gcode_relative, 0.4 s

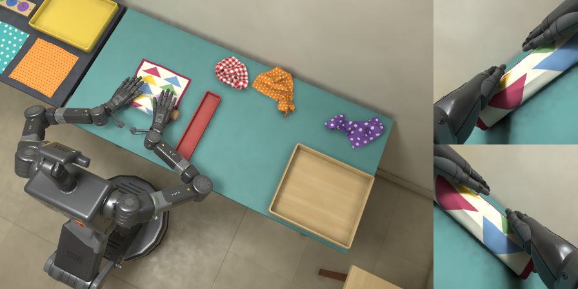R 555 -81 4, 50 11 -86, 84 18 51, 30, tips 56 104 74, 26 144 97, 4 153 102, -18 145 97, -40 122 86. L 556 83 5, 50 -11 -86, -84 17 -51, 29, tips 55 -104 75, 27 -143 97, 4 -153 102, -18 -145 98, -40 -123 85. Base. Camera 75 -577 1626, 26 11 -96, 42 -91 1

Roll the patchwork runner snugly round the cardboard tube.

T1 G91 G1 X6.0 Y0.3 Z-4.9 A0.0 B0.0 C0.0 S29.7
T1 M100 (little) 0.6 -0.6 1.6
T2 G91 G1 X5.5 Y0.0 Z-5.2 A0.0 B0.0 C0.0 S29.0
